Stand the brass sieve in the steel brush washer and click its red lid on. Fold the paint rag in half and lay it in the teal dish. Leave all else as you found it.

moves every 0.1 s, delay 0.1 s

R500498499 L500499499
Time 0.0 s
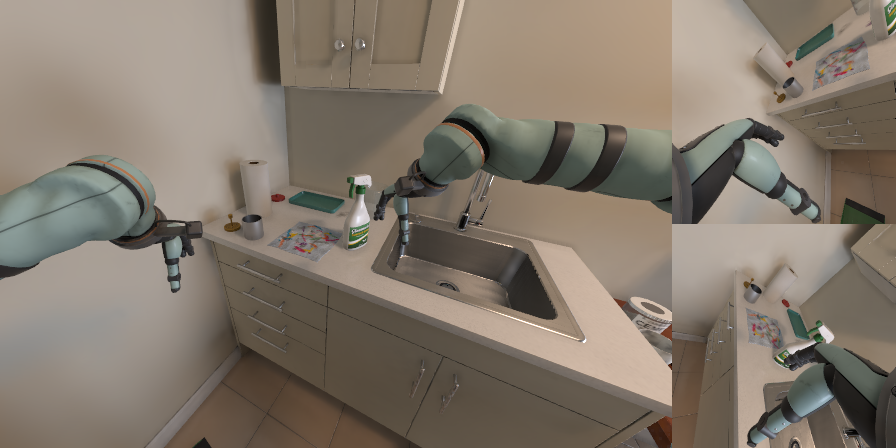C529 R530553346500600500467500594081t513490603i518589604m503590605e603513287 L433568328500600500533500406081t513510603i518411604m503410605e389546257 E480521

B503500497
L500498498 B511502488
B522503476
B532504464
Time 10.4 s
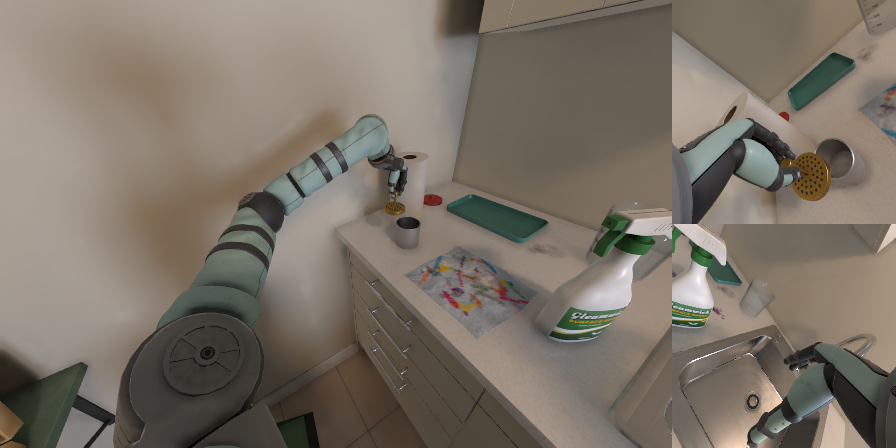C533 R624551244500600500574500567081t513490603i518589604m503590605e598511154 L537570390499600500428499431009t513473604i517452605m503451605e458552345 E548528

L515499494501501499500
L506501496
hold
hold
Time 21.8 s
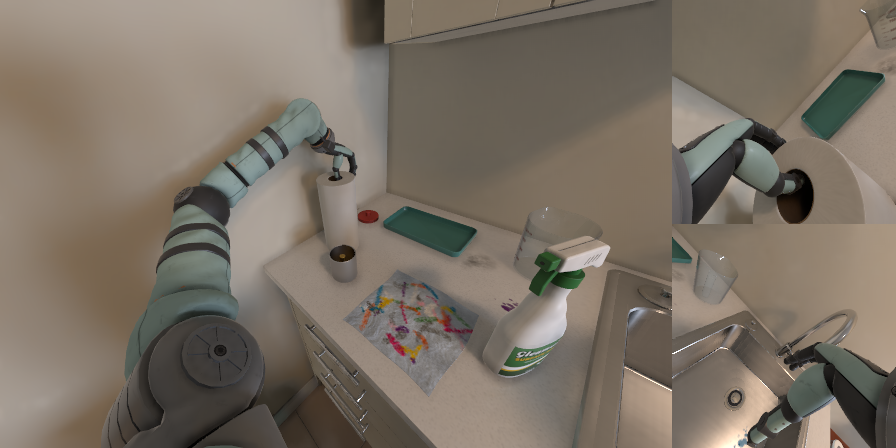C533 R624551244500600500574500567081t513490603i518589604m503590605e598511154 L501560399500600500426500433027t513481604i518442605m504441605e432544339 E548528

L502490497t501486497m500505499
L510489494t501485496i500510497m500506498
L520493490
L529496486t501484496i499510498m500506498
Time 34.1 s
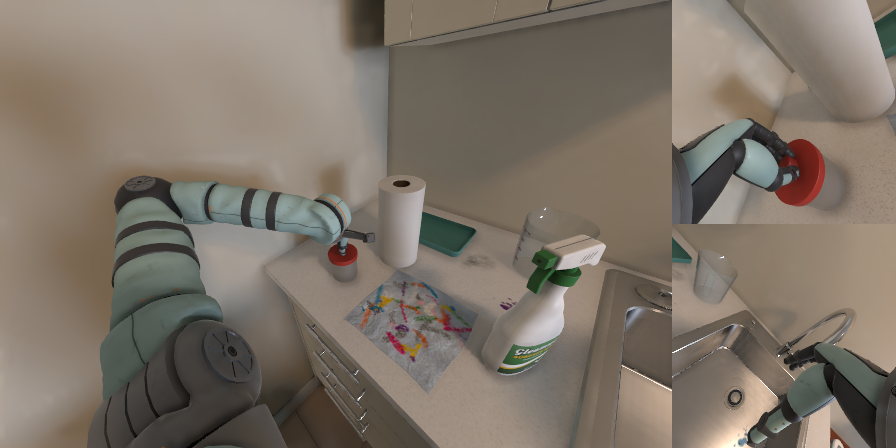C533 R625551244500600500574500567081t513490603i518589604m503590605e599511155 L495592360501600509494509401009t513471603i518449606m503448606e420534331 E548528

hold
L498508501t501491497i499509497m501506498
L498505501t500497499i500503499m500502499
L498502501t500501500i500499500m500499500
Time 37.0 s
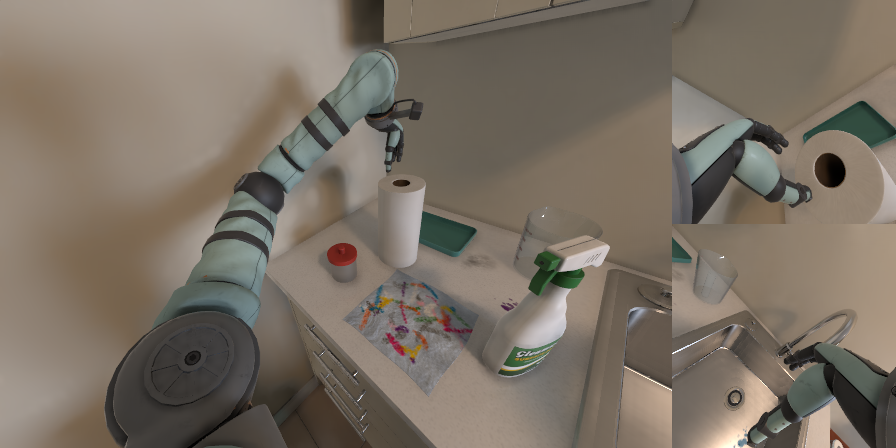C533 R624551244500600500574500567081t513490603i518589604m503590605e598511154 L532545382500600500453500412056t513495605i518427606m504427606e461542344 E548528

L510506502
hold
hold
hold
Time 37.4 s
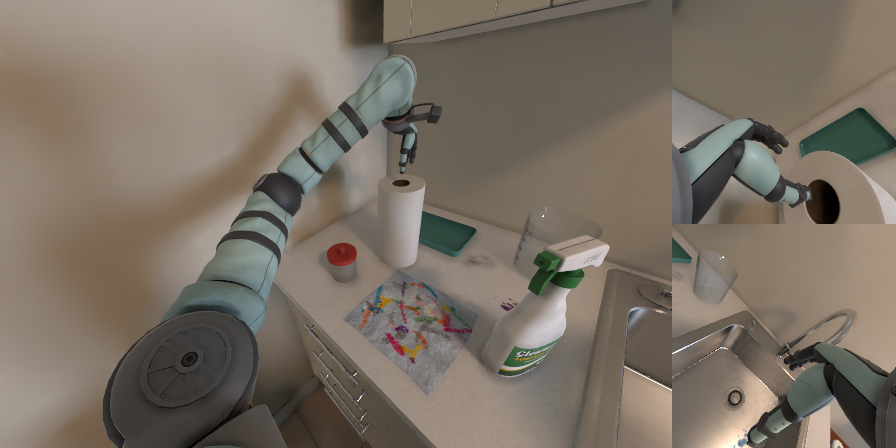C533 R624550244500600500574500567081t513490603i518589604m503590605e598511153 L539548383500600500453500412056t513495605i518427606m504427606e467543344 E548528

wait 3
L499499499
L499499499
hold
hold
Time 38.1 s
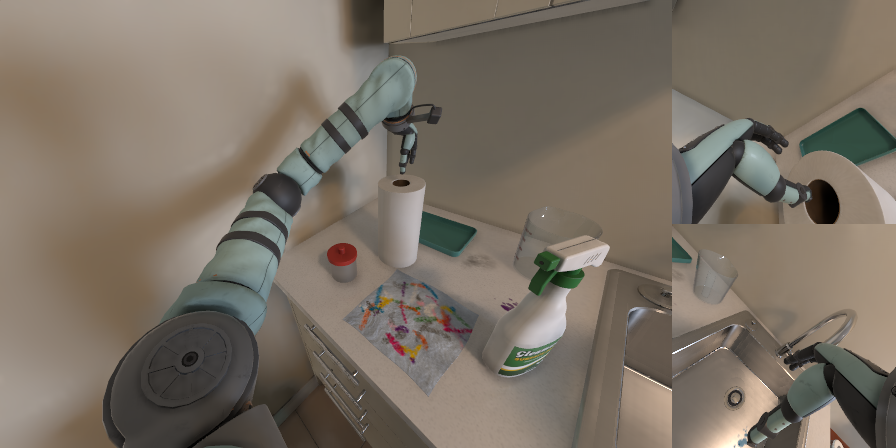C533 R624550244500600500574500567081t513490603i518589604m503590605e598511153 L539548383500600500453500412056t513495605i518427606m504427606e467544345 E548528

L499508499
L499517498
L499519499
L499517499
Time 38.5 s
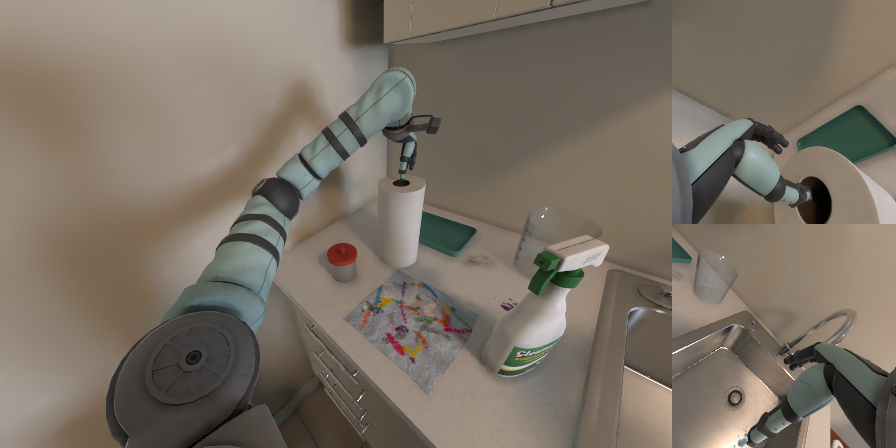C533 R624551244500600500574500567081t513490603i518589604m503590605e598511153 L539555383500600500453500412056t513495605i518427606m504427606e464547345 E548528

L499514499
L499511499
L499506498
hold
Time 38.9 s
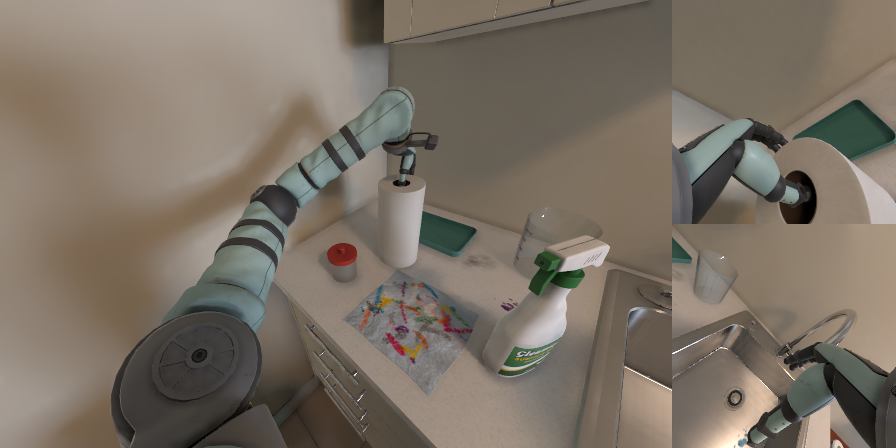C533 R624550244500600500574500567081t513490603i518589604m503590605e598511153 L539560383500600500453500412056t513495605i518427606m504427606e463550345 E548528

L499499499
hold
Lt500498500i500501500m500503500
Lt500496500i500504500m500505500
hold
Lt500496500m500505500
Lt500496500i500504500m500505500
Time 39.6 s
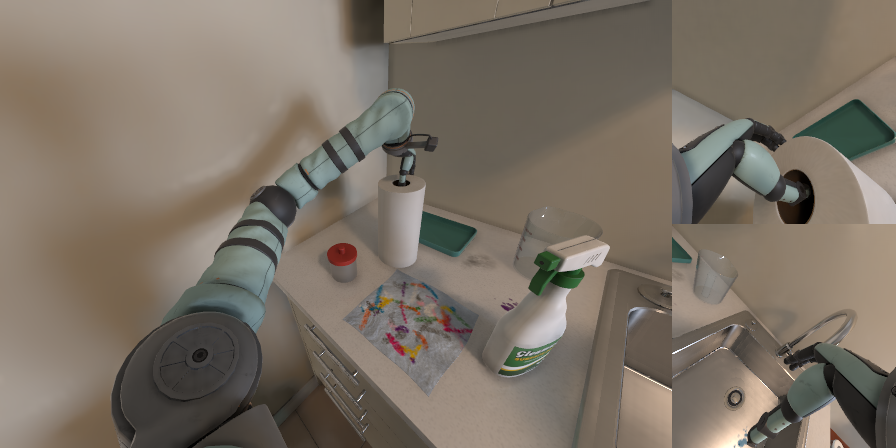C533 R624550244500600500574500567081t513490603i518589604m503590605e598511153 L539560383500600500453500412049t513492605i518430606m504431606e463550345 E548528

Lt500496500i500504500m500505500
Lt500496500i500504500m500506500
Lt500496500i500505500m500506500
Lt500496500i500505500m500506500
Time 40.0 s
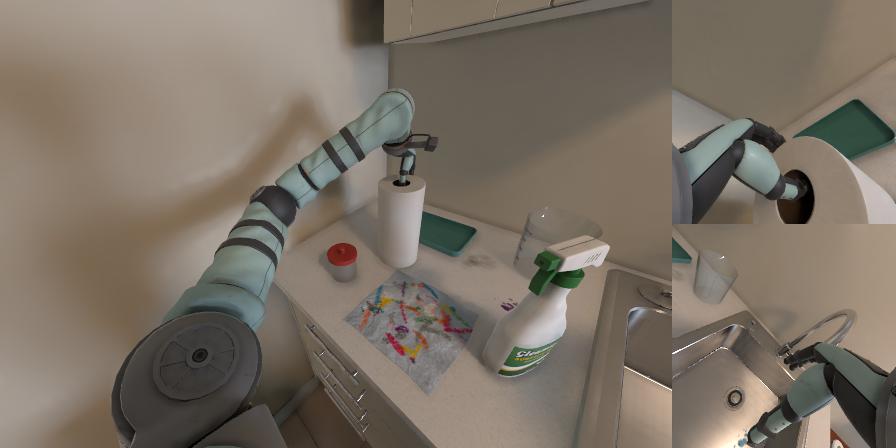C533 R624550244500600500574500567081t513490603i518589604m503590605e598511153 L539560383500600500453500412041t513488605i518433606m504436606e463550345 E548528

Lt500496500i500506500m500506500
Lt500495500i500506500m500500499
Lt500499500i500507500
Lt500501500i500507500
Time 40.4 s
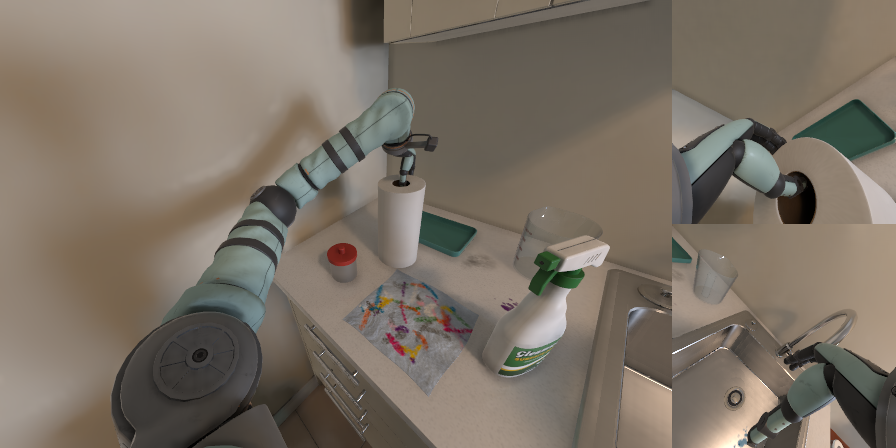C533 R624551244500600500574500567081t513490603i518589604m503590605e598511153 L539560383500600500453500412032t513485605i518440606m504441606e463550345 E548528

Lt500496499i500503499m500503499
Lt500489498i499506498m500505499
Lt501481496i499508497m500506499
Lt501481496i499510497m500505499
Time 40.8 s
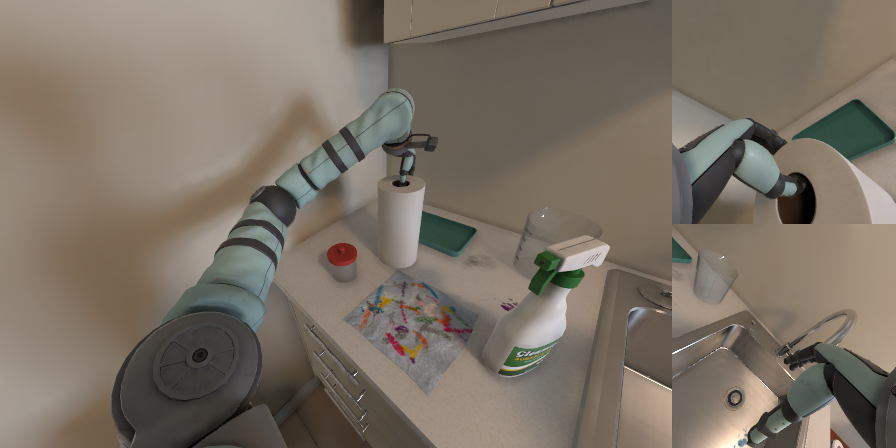C533 R624550244500600500574500567081t513490603i518589604m503590605e598511153 L539560383500600500453500412030t513484605i518443606m504441605e463550345 E548528

Lt502482496m500506499
Li500511497
hold
hold
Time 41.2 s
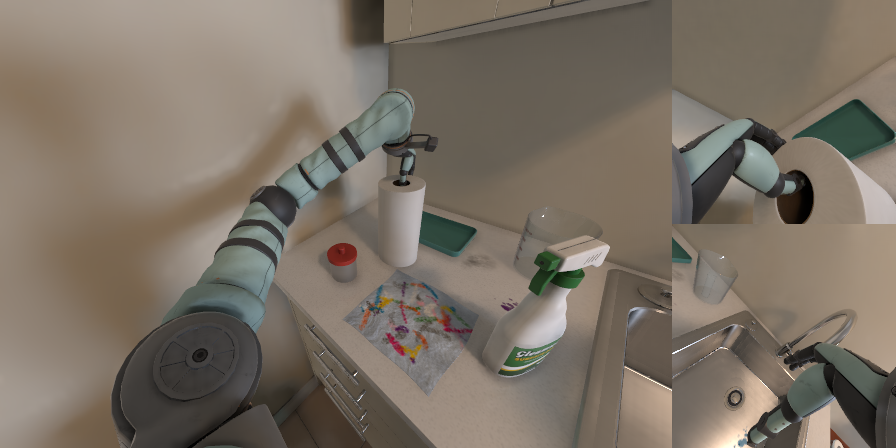C533 R624550244500600500574500567081t513490603i518589604m503590605e598511153 L539560383500600500453500412027t513482604i518443605m503442605e463550345 E548528

L497493500
L494489502
L485491505
L476495509
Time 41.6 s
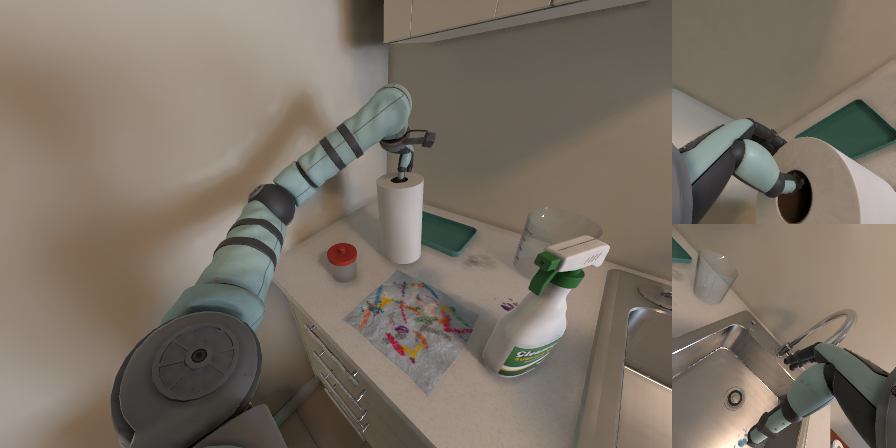C533 R624551244500600500574500567081t513490603i518589604m503590605e598511153 L535558384500600500453500412025t513481604i518444605m503443605e460548345 E548528

L468496513
L463497515
L462498516
L463498516
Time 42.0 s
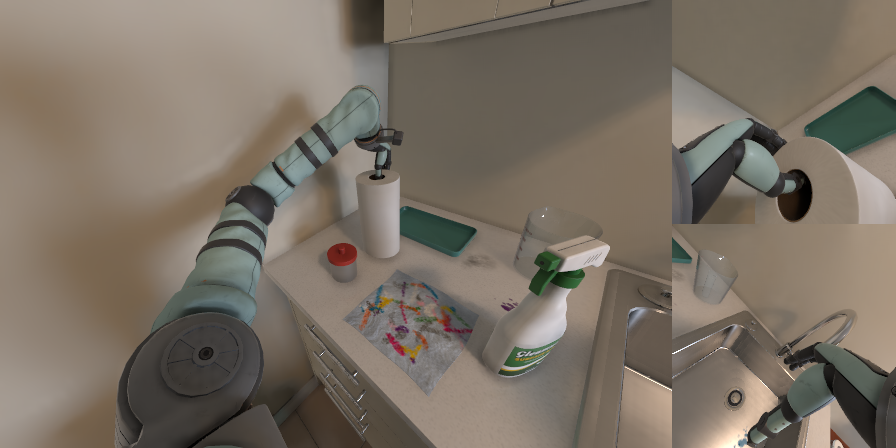C533 R624550244500600500574500567081t513490603i518589604m503590605e598511153 L523558390500600500453501412025t513481604i518444605m503443605e452548344 E548528

L463498516
L463498515
L466497514
L470498512
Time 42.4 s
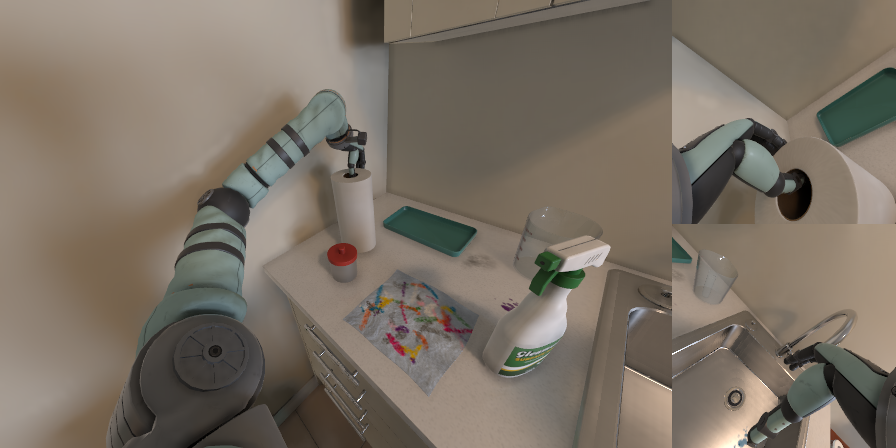C533 R624550244500600500574500567081t513490603i518589604m503590605e598511153 L507557397500600500453501412025t513481604i518444605m503443605e440547342 E548528

L478501508
L486504505
L493505502t500485496m500505498
L498505499
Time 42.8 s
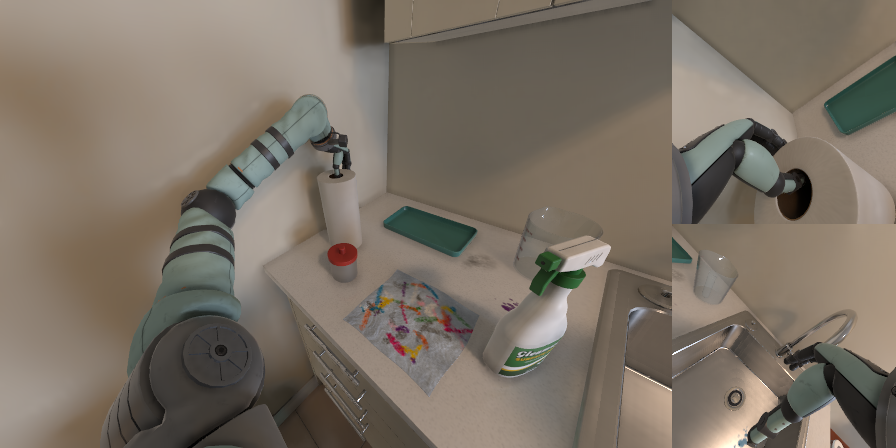C533 R624550244500600500574500567081t513490603i518589604m503590605e598511153 L498559401500600500453500412024t513481604i518444605m503443605e434546340 E548528

L500502498
hold
L499501499
hold
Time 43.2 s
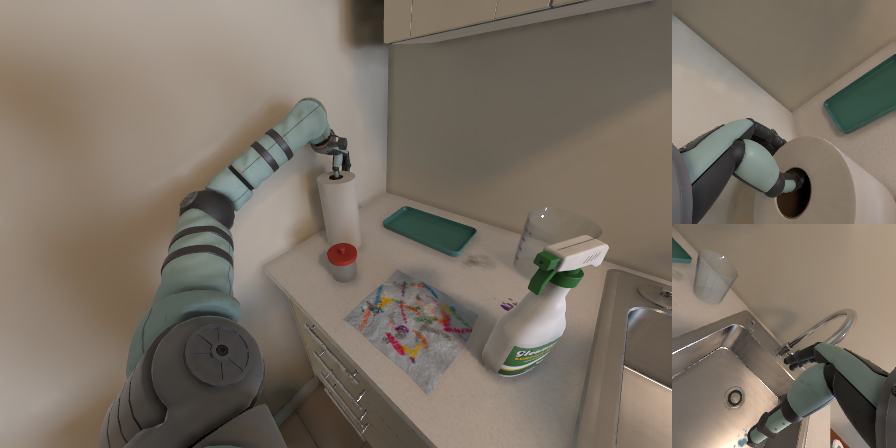C533 R624551244500600500574500567081t513490603i518589604m503590605e598511154 L498560402500600501453501412024t513480604i518444605m503444604e433546340 E548528

L499498499
hold
hold
hold
Lt499488497i499508498m500504499
